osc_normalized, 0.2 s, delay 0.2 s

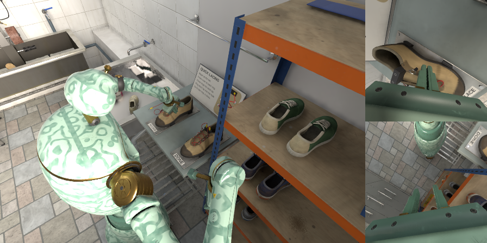R 236 -422 288, -12 12 -99, 71 71 0, 34. L 505 167 95, 37 9 -93, -90 -22 -38, 2. Base. Camera 29 -574 974, 39 54 -74, 80 -60 -2

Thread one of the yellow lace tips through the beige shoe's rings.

[0.000, 0.000, 0.000, 0.000, 0.000, 0.000, 0.38, 0.069, -0.083, 0.060, -0.197, -0.092, 0.158, 1.00, 0.000, 0.000, 0.000]
